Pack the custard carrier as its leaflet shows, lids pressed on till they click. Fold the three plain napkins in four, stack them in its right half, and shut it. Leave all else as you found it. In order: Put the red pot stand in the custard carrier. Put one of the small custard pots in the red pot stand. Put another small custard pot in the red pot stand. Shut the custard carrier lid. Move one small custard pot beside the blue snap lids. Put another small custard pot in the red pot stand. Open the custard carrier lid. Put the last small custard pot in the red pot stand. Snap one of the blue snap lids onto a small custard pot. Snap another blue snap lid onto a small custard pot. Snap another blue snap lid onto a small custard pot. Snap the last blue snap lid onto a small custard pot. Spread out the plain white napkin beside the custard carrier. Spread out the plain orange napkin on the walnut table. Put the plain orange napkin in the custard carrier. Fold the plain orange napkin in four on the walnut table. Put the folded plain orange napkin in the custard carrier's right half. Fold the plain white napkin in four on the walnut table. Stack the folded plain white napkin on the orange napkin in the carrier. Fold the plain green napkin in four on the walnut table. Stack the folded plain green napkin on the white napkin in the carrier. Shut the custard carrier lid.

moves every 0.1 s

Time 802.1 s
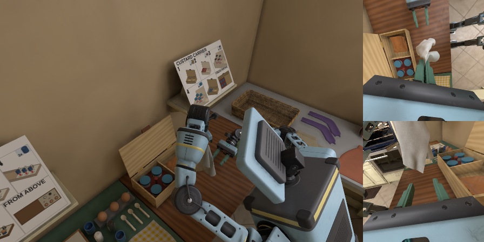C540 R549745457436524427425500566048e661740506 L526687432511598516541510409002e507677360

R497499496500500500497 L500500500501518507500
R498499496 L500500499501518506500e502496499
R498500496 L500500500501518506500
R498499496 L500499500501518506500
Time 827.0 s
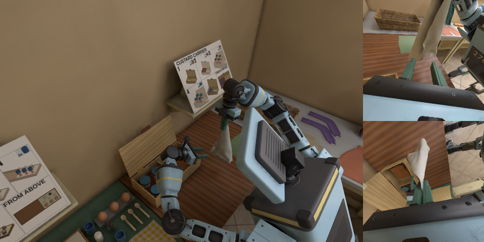C540 R552685458489598487565497424002e620673487 L536725457584539537541500409036e497723361

L510498507499505503500
L507499504499503502500
hold
hold
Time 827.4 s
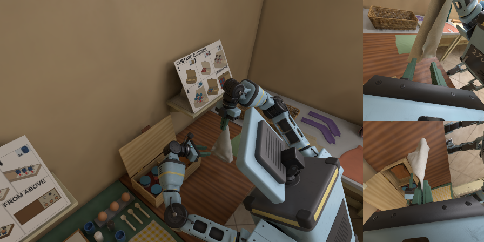C540 R552685458489598487565497424002e620673487 L538725459585541534537500407036e499721366

hold
hold
hold
hold
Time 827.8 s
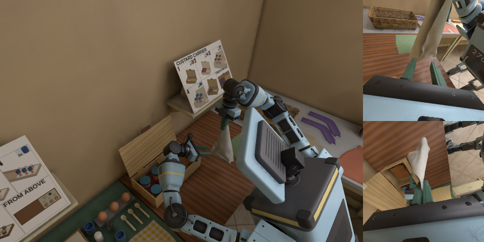C540 R552685458489598487565497424002e620673487 L538725459585541534537500407036e499721366

hold
hold
L504502503
L508503506500500500494
L512504508
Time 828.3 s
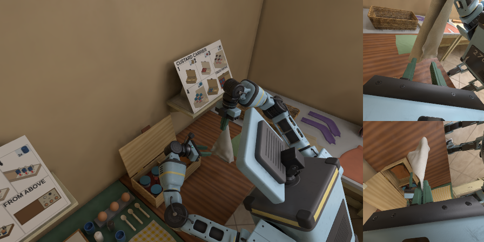C540 R552685458489598487565497424002e620673487 L540726460585541534537500407033e500722367

L514505508500500500493
L513505506
L510504505500500500494
L508503504
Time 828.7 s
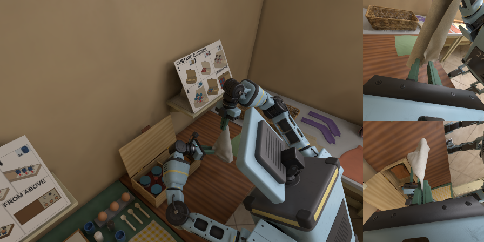C540 R552685458489598487565497424002e620673487 L545728463585541534537500407020e501723369

L506502503
L503501501
hold
hold
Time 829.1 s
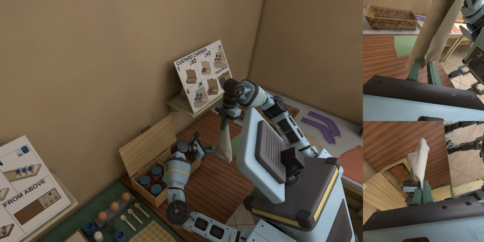C540 R552685458489598487565497424002e620673487 L547728464585541533537500407020e502723370

L499500500500500500480
hold
L500500500
hold
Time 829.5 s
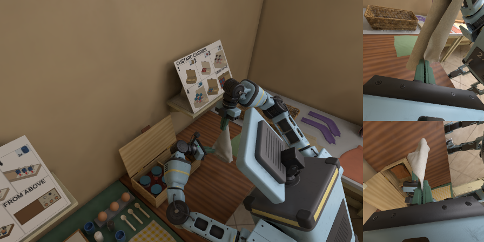C540 R552685458489598487565497424002e620673487 L547728464585541533537500407002e502723370

hold
hold
hold
hold
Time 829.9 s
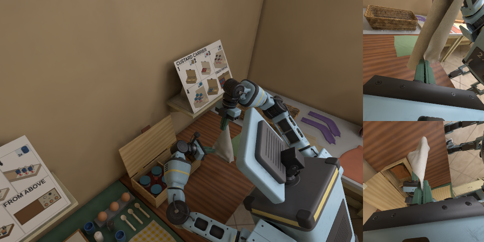C540 R552685458489598487565497424002e620673487 L547728464585541533537500407002e502723370

hold
hold
R500500500500502500500 L500500499
R501501500500504500500 L499499498500499501500
R502501500500508499500 L498499496499498503500
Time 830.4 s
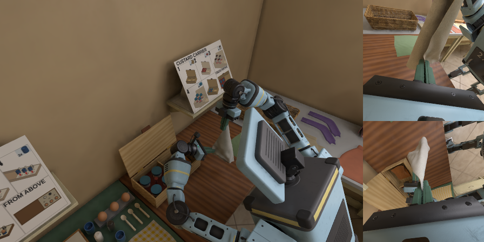C540 R552685458488598487563497422002e621673488 L546728463584542534537500407002e501723369

R502502500499512498500 L497498494498498504500
R503502500499515498500 L496497492497498505500e495487491
R503503500499517498500 L495497491497497506500
R503503500499517497500 L495497490497497506500
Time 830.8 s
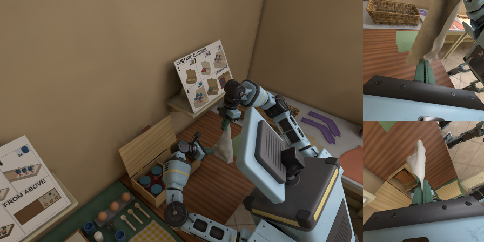C540 R554686458488599488544494410002e622672488 L545727460580549535541499409002e499718365

R504503500499518497500 L495498490497497506500
R504503501499518497500 L495497491497497506500
R504503501499518498500 L495496491497497506500
R504503501499518498500 L495496490497498506500
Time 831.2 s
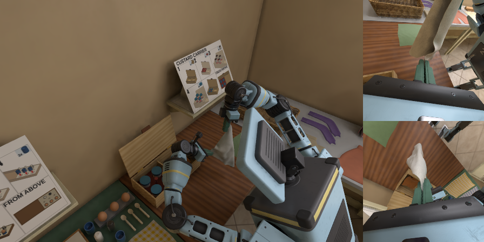C540 R555688459490599490517492402002e624672489 L543726456573558537545499411002e497714361

R504503500499518497500 L495497490497497506500
R503503500498518497500 L495497491497497506500
R503503500499518498500e507495500 L495497491497497506500
R504504500499519498500 L496496490497497506500
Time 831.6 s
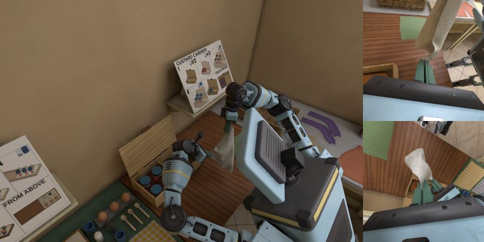C540 R557689459491599491489490401002e626670489 L540725451566566537549500413002e496709357

R505504500499518497500 L496497489497497506500e498486489
R505505500499518497500 L497497488496497507500
R505506499499518498500 L498496487496497506500
R506506499500518498500 L500495487496497506500
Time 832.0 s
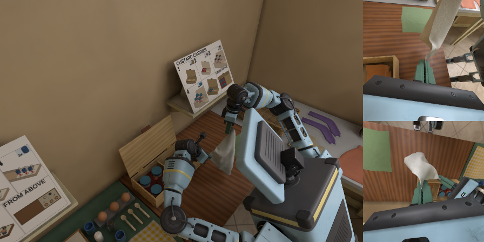C540 R559691459492599492462489408002e629669489 L539723446557574536553500415002e496703353

R507506499500519498500 L500496487495497506500
R507507499500519498500 L500495487495497506500
R507508499500518498500e509495501 L499496486496497506500
R507507499499518498500 L499496486496497506500
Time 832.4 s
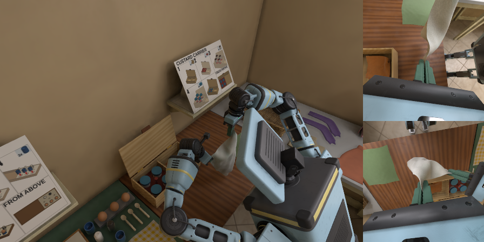C540 R562695458493600494437491423002e632668490 L539721440548581533557499418002e496698349

R506507499499518498500 L500496486495497506500
R507508499500518498500 L500496487495497506500
R507507499500518498500 L500495487496497506500
R507507499500518498500 L500496486496497506500
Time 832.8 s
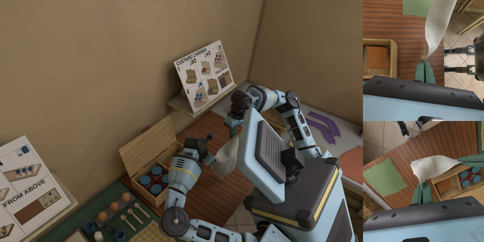C540 R565698458494600495418493444002e636667491 L539719434539587530561499421002e496693347

R507507499500519498500e503504504 L500496486495497506500
R506507499500519498500e502506505 L500496487495496506500
R506508499500518498500e504501502 L501496488496496506500
R507508498500518498500e505501502 L501497488496497506500
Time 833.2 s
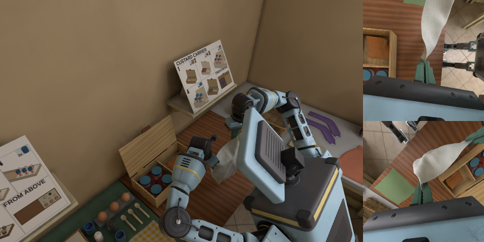C540 R568701457496600497405495469002e637668492 L539717428529592525565500424002e498688344

R507507496500519499500e502506505 L502498488495498505500
R507508496500519499500e503505505 L503499490495498505500
R507509497500519499500e504501502 L504499491495497505500
R507508496500518499500e502505504 L505499491495497504500
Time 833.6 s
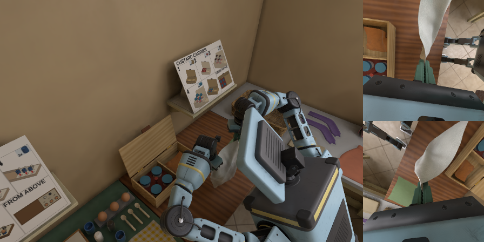C540 R571704456497600498400497494002e639669493 L540717424522595520568500426002e499683344

R507508496500518499500e501506504 L505498491496497504500
R506509496500519499500e503502502 L504499491495498505500
R507509496500519499500 L504499490495498505500
R507508496500519499500 L504499490495497504500
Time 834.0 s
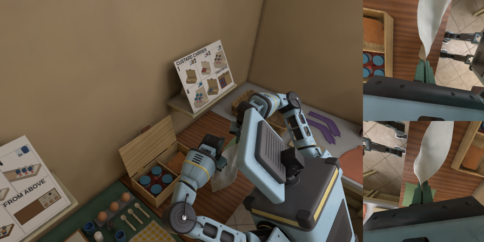C540 R574709454498600499404498526002e640670495 L542716419514598513571500429002e501680345

R507508496500519499500 L504499490496497504500e505490500
R507508496500519499500 L504499491496497505500e506488500
R507508496500518499500 L504499491495497505500
R506507497500516499500 L504499492495498504500
